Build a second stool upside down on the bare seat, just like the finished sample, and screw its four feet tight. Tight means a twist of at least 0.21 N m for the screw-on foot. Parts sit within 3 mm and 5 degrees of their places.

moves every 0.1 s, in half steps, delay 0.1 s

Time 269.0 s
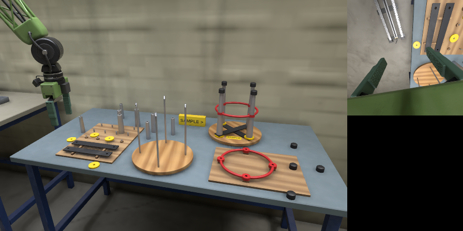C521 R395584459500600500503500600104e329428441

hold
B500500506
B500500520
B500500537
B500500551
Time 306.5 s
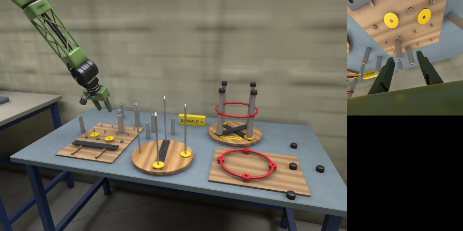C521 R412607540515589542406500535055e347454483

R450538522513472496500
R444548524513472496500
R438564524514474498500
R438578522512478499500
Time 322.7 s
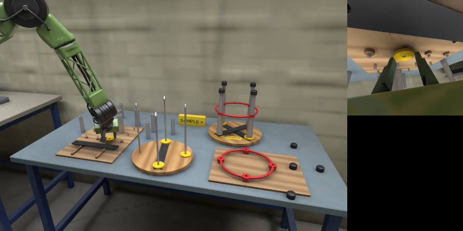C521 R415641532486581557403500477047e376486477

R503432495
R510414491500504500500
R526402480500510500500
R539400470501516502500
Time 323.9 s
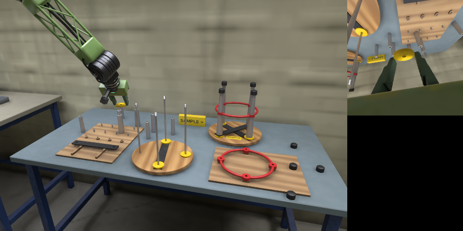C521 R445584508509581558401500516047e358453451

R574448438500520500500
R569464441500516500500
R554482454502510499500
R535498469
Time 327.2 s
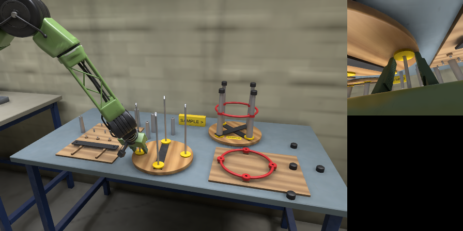C521 R462641494517581556404500529047e389493448

R500500500500500500509
hold
R500500500
R499498498
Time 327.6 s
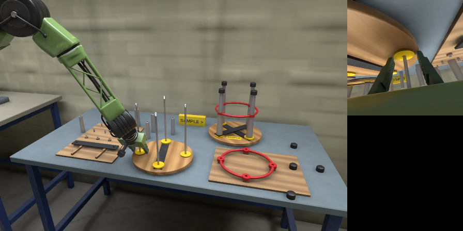C521 R462641494517581556404500529056e388493448

R495480491500504500500
R493460483498510501500
R486442479491522505500
R479434477485536506488
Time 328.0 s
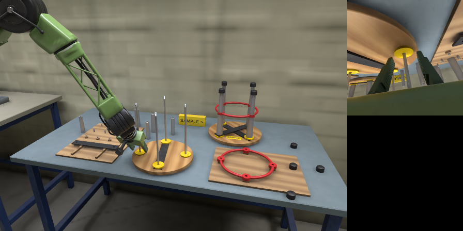C521 R461636492519582555405500532056e386488447

R467438484484544509500
R457450493484546511500
R455466502486542510500
R457478508488536510500
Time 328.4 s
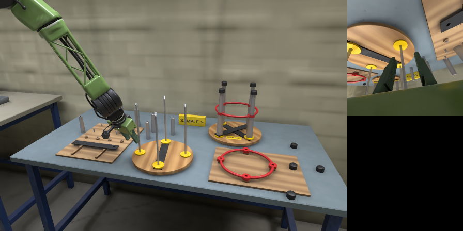C521 R454623489528588538420499560044e374471451

R463490508490530509500
R468496511492524508500
R470500511494520508500
R474500511493518506500
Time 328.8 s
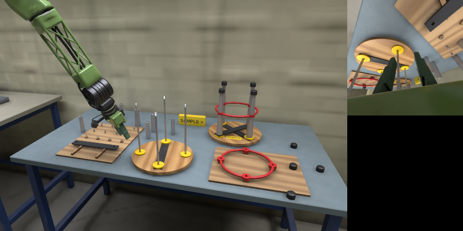C521 R445620491529593524438500578044e366464459

R476502509495518505500
R476502509496518507500
R476504509496516507500
R476504511497516505500
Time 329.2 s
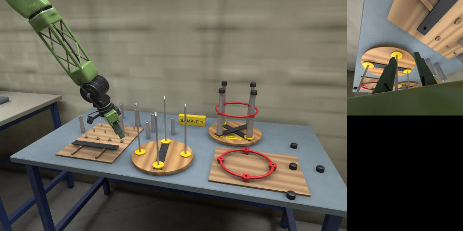C521 R440620492528594517447500585044e364463462

R478504510498518507500
R474504511496520507500
R469508517496524509500
R464510519497528511500
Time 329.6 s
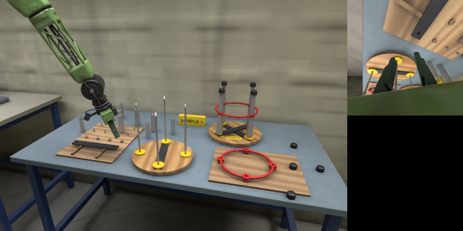C521 R434621495525596511461500592044e361462468

R455514523496536514500
R444518530496542516500
R439522534497546519500
R437524534500548521500
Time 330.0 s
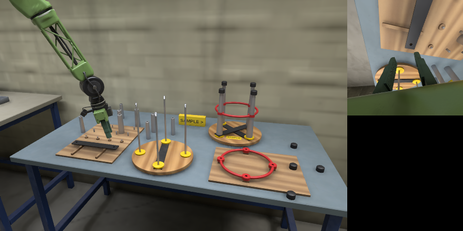C521 R423625501516599502489500599044e359463477

R434528539501548518500
R432530540501544518500
R441526533502528514500
R455520523502514506500
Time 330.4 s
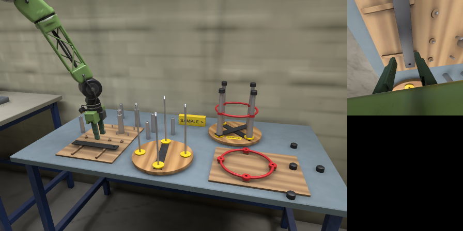C521 R408631509502600499523500597044e358466485

R475510513
hold
R500500500501500502500
hold
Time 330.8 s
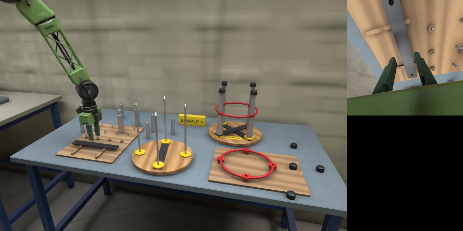C521 R404633512501600500527500596044e357467487

hold
R500520500
R500538500
R500546500
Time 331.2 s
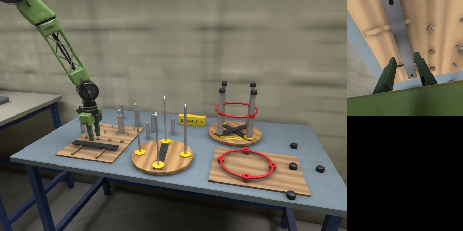C521 R404636512500600500527500596044e359470488

R498538501
R500530500
R500520500
R500510500
